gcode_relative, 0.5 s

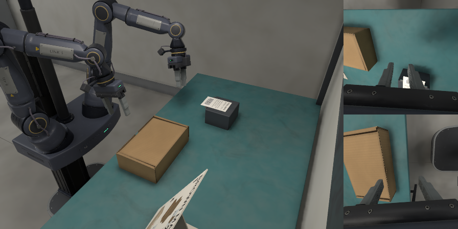R 394 -47 151, 26 0 -97, -97 0 -26, 75. L 505 248 146, 24 -30 -92, 10 95 -28, 30. Base. Camera 987 -640 724, -42 69 -59, 87 49 -4

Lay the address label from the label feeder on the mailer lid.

T2 G91 G1 X16.5 Y8.7 Z-58.9 A13.5 B-10.5 C-18.7 S30.0
